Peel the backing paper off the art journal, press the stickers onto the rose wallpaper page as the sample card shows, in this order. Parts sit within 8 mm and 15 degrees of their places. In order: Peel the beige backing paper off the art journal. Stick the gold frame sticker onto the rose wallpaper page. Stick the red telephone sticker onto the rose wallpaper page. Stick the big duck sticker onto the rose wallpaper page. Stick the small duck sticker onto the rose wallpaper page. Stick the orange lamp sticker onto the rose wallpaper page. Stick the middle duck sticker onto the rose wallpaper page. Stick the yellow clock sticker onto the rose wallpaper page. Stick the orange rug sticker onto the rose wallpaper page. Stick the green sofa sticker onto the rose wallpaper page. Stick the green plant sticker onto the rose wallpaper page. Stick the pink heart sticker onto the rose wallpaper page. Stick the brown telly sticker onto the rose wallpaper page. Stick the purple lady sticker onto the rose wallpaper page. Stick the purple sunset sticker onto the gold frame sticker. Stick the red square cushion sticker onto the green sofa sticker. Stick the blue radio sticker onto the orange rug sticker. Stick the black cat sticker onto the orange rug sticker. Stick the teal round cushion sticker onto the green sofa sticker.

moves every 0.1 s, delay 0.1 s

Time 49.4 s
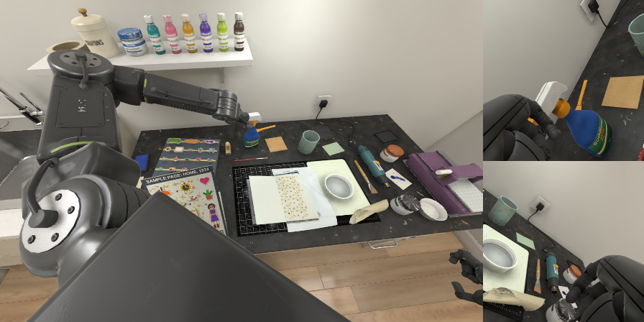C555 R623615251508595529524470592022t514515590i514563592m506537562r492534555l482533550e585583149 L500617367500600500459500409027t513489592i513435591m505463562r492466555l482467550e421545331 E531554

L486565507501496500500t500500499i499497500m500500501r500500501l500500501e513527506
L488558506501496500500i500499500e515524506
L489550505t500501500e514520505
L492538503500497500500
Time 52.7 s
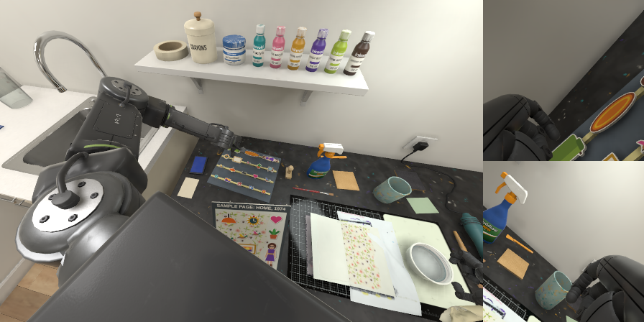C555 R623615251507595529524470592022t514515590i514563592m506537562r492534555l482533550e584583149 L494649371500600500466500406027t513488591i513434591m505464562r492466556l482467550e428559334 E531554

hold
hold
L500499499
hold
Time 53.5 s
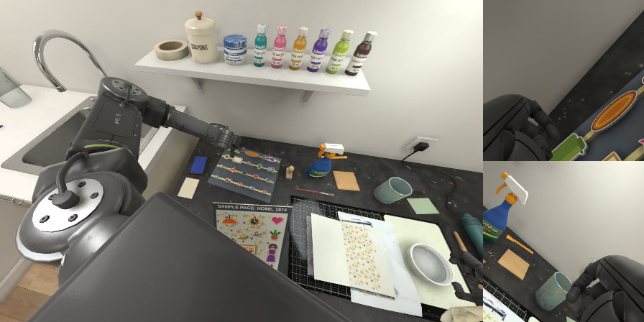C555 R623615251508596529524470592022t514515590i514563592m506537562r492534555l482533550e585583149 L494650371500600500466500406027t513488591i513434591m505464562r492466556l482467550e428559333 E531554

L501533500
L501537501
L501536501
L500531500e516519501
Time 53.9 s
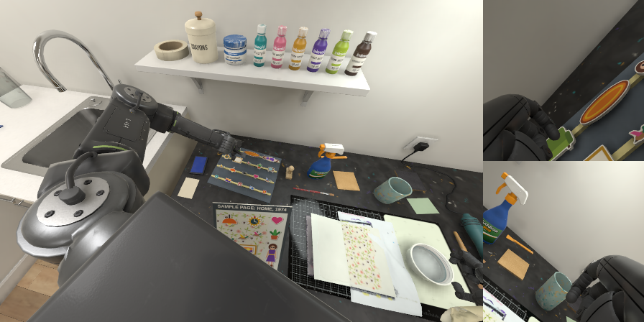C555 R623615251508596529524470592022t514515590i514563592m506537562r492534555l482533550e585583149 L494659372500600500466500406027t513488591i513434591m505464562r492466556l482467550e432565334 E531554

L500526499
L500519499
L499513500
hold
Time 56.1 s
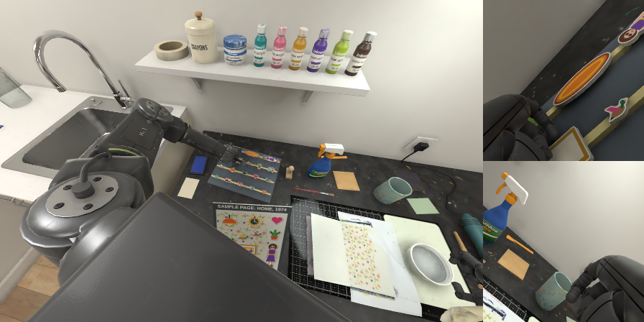C555 R623615251508595529524470592022t514515590i514563592m506537562r492534555l482533550e585583149 L495672372500600500466500406027t513488591i513434591m505464562r492466556l482467550e438573334 E531554

L499499499
hold
L500499499
hold
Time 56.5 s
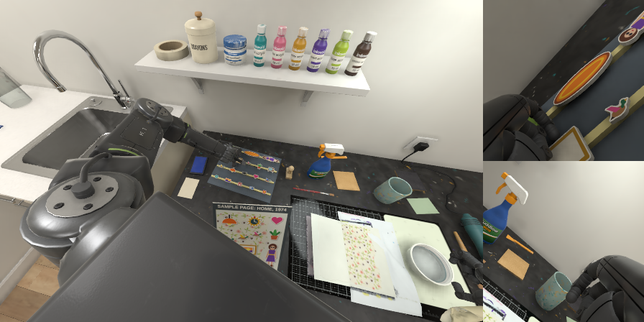C555 R623615251508596529524470592022t514515590i514563592m506537562r492534555l482533550e585583149 L495672372500600500466500406026t513488591i513434591m505464562r492466556l482467550e438573334 E531554

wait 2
Lt501499499i500501500
L499500500t501495500i500505501
Li500505500
Li501505500
Li500505500
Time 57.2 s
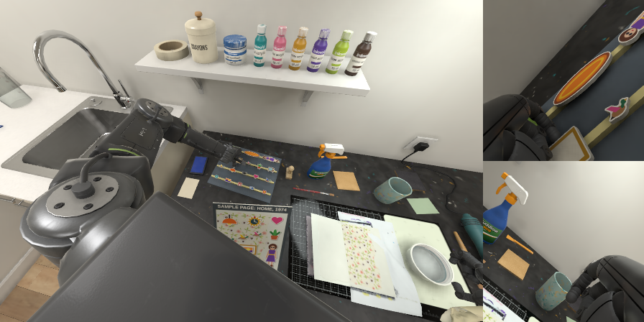C555 R623615251508596529524470592022t514515590i514563592m506537562r492534555l482533550e585583149 L495672372500600500466500406020t514484591i514438592m505464562r492466556l482467550e438573334 E531554

Lt500504500i501505500
Lt499501499i500501499r500500499
Lt500497499i501503498m500500498r500500498l500500498
Lt500494499i501506498m500500497r500500497l501500498
L499498499i501506498
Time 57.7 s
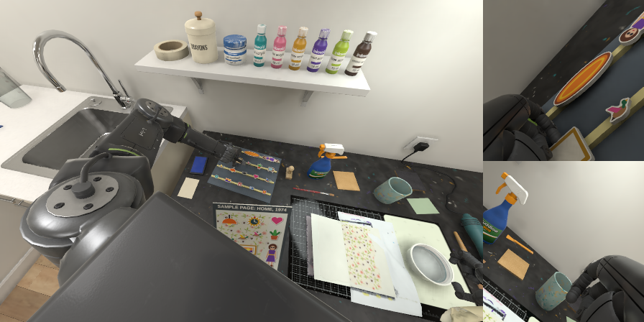C555 R623615251508596529524470592022t514515590i514563592m506537562r492534555l482533550e585583148 L495672372500600500466500406020t513485590i514440591m505463562r492466555l482467550e438573333 E531554

L499493499t501494499i501508498m500500497r500500498l501499498
L500487499t501494499r500500498l501500498
L501475498i501508498m500500497r500500498
L504464497500499499500r500500498l500500498
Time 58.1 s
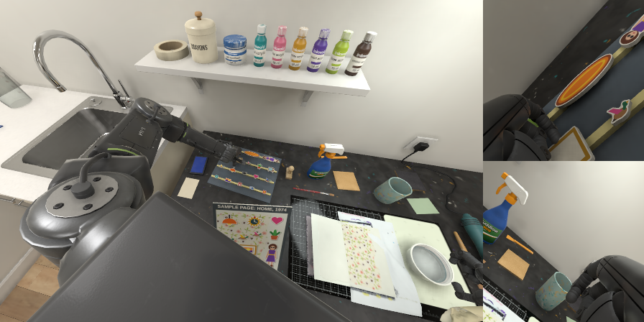C555 R623615251508596529524470592022t514515590i514563592m506537562r492534555l482533550e585583149 L495670372500600500466500406018t514483591i514441591m505463558r492466552l483467547e437572334 E531554

L515458492500495499500t500494498m500500497r500500498l500500498
L528458486500489499500e509482507
L544466479500484500500m500500498r500500498l500500498e530491510
L555474476500480500500e547499511
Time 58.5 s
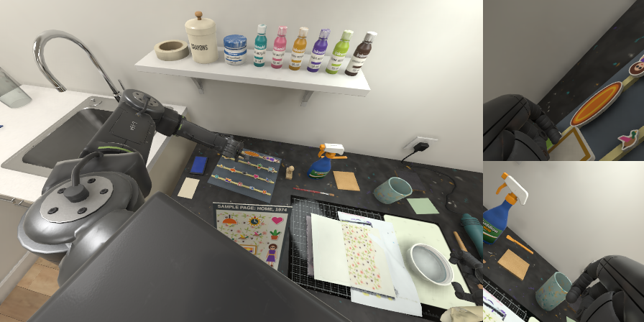C555 R623615251508595529524470592022t514515590i514563592m506537562r492534555l482533550e585583149 L499658370501600500470501405018t514483591i514441592m505463555r492467550l482467545e435566335 E531554

L562481475500477501500m500499498r500499498l500499499e560506509
L564486476500476500500e567511505
L562489478500476500500e571509501
L558492481500477500500e573504497
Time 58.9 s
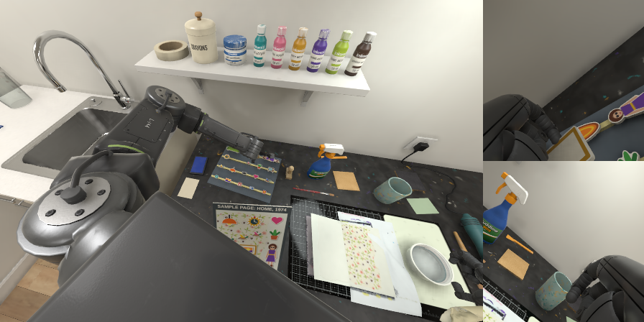C555 R623615251508596529524470592022t514515590i514563592m506537562r492534555l482533550e584583149 L519651362501600500497501400018t514483591i514441592m505462553r492466548l482466544e456568338 E531554

L551493485500479500500e569497494
L543495489500482500500e560495491
L531496492500487500500e547495491
L521497494500491500500e531494493
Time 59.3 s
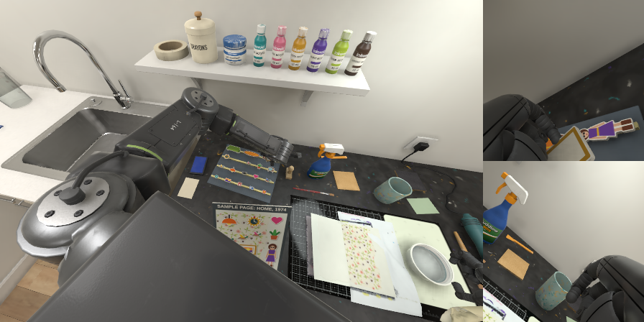C555 R623615251508596529524470592022t514515590i514563592m506537562r492534555l482533550e584583149 L534650358500600500517500402018t514483591i514441592m505462553r492466548l482466544e472567336 E531554

L511498497
hold
hold
hold
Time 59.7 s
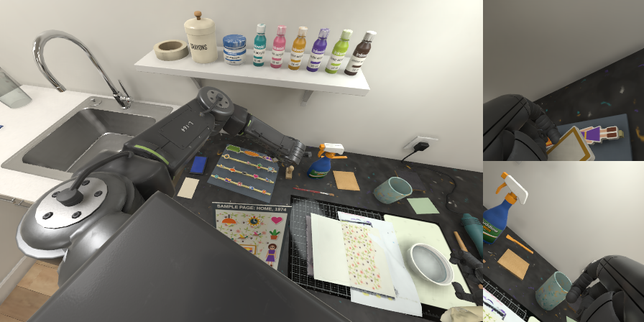C555 R623615251507595529524470592022t514515590i514563592m506537562r492534555l482533550e584582149 L539649357500600500525500403018t514483591i514441592m505462553r492466548l482466544e480566334 E531554

hold
B500499499
B497494492
B490484480
B483473466
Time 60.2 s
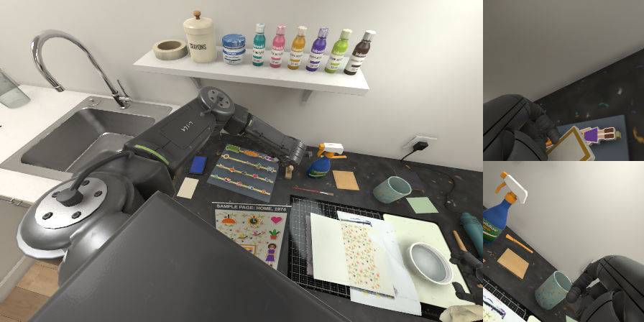C555 R623615250508596528524471592022t514515590i514563592m506537562r492534555l482533550e585582148 L540649357500600500525500403018t514483591i514441592m505462553r492466548l482466544e481565333 E531554

Lt499494498r499499499l500499499 B477463453
B471455442
B467450435
B466448432
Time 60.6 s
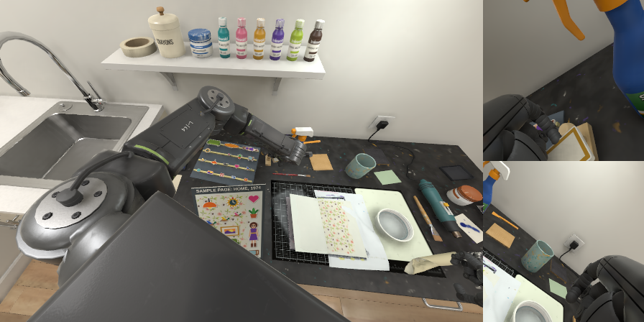C555 R623615250508596529524470592022t514515590i514563592m506537562r492534555l482533550e584582147 L540649356500600500525500403018t513482591i514441592m505462553r491465547l482465543e480565333 E531554

B466448432
B467451435
B471456442
B476463452
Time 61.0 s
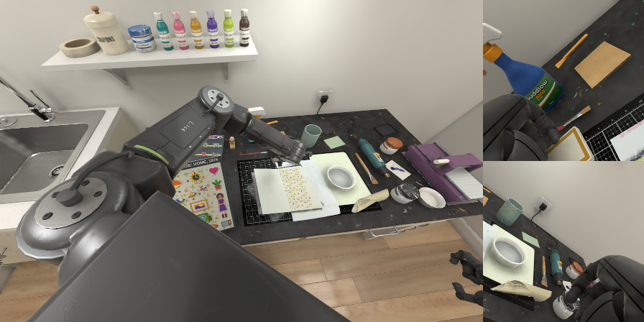C555 R622615251507595529524470592022t514515590i514563592m506537562r492534555l482533550e583583145 L539649357500600500525500403018t513482591i514441592m505462553r491465547l482465543e483565333 E531554

B483472464
B490483478
hold
hold
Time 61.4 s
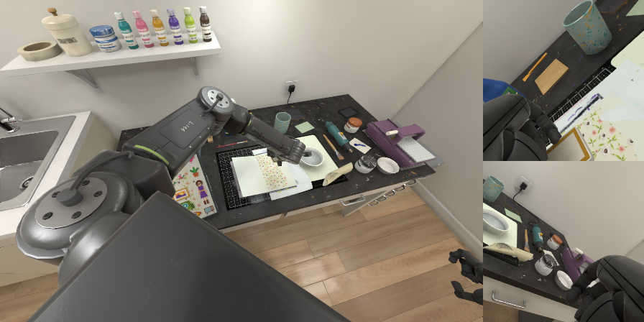C555 R622615252507595529524470592022t514515590i514563592m506537562r492534555l482533550e583583151 L539648358500600501525501403018t513482591i514441592m505462553r491465547l482465543e479566337 E531554

hold
hold
hold
hold
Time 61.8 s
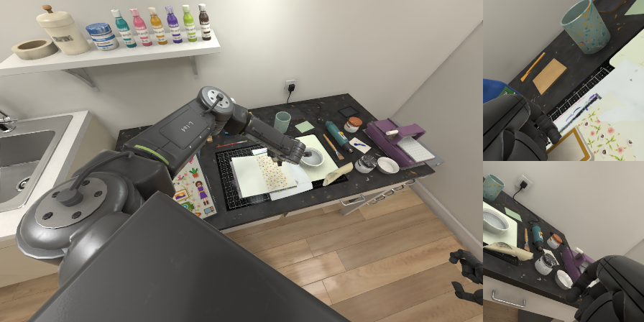C555 R623615250508596529524470592022t514515590i514563592m506537562r492534555l482533550e585582148 L540649357500600500525500403018t513482591i514441592m505462553r491465547l482465543e481565334 E531554

hold
hold
L498504501
L499510500e507503497
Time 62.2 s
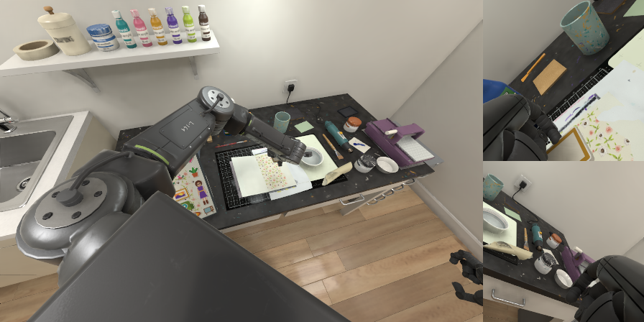C555 R623615251507596529524470592022t514515590i514563592m506537562r492534555l482533550e584582149 L540649357500600500525500403018t513482591i514441592m505462553r491465547l482465543e480566334 E531554

L499519499e509508495
L499527500
L499533500
L499536500
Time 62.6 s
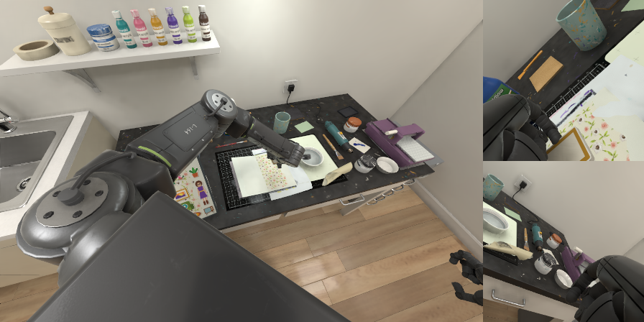C555 R623615251507595529524470592022t514515590i514563592m506537562r492534555l482533550e584583149 L540655357500600500525500403018t513482591i514441592m505462553r491465547l482465543e483570333 E531554

L499534501
L499530500
L499525500
L499520499
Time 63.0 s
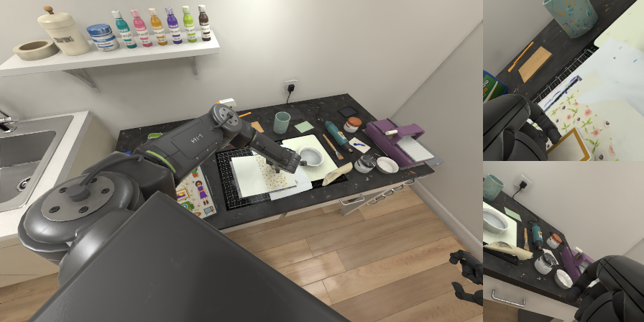C555 R623615251508596529524470592022t514515590i514563592m506537562r492534555l482533550e584583149 L540665357500600500525500403018t513482591i514441592m505462553r491465547l482465543e485576330 E531554

L498515499
L498510500t500496499i501506498r500499500
L498506500t500499499i500502499
L499503500t500501500i500499500r500501500
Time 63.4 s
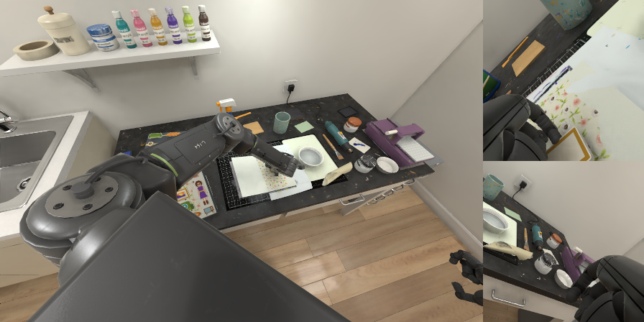C555 R623615251507595529524470592022t514515590i514563592m506537562r492534555l482533550e584583149 L540671357500600500525500403018t513482591i514441592m505462553r491465547l482465543e486580327 E531554

Lt500502500i500499500r500501500
Lt500502500i500499500
Lt500503500i500498500
Lt499504500i499496500
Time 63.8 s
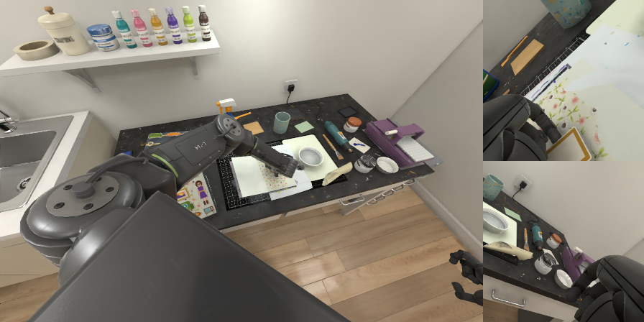C555 R623615251508595529524470592022t514515590i514563592m506537562r492534555l482533550e584583149 L540671357500600500525500403021t513484591i514439592m505462553r491465547l482465543e486580327 E531554

hold
Lt499503500i499496501
hold
L499499500
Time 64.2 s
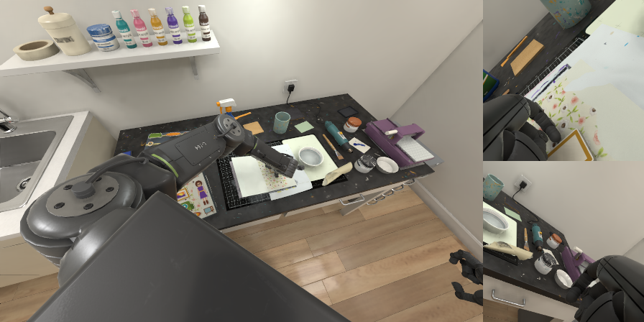C555 R623615251508595529524470592022t514515590i514563592m506537562r492534555l482533550e584583149 L540671357500600500525500403027t512489591i513436592m505462553r491465547l482465543e486581327 E531554

L499496500
L499493500t501497500i500502500m500501510r500501508l501502507e501493503
L499492500t502491500i501505500
L498493500t503487499i501506499
Lt502490500i501505500
